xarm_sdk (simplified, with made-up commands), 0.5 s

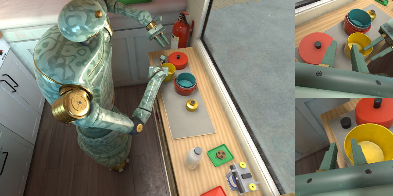R 417 244 97, 5 84 -54, 100 -6 0, 30. L 446 359 185, 65 -55 -53, -65 -76 0, 30. Base. Camera 419 -558 901, -6 57 -82, 100 7 -3
right.set_servo_cartesian([417.2, 243.7, 97.2, 179.7, -57.3, 87.0])
right.set_gripper_position(231)
left.set_servo_cartesian([446.0, 359.2, 185.0, 179.7, -58.0, -40.0])
left.set_gripper_position(236)
base.move(0.0, 0.0, 0.0)

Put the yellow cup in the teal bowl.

right.set_servo_cartesian([417.9, 244.6, 95.2, 179.7, -57.3, 86.9])
right.set_gripper_position(0)
left.set_servo_cartesian([446.0, 359.0, 185.0, 179.7, -58.1, -40.0])
base.move(-0.1, 0.1, 0.0)
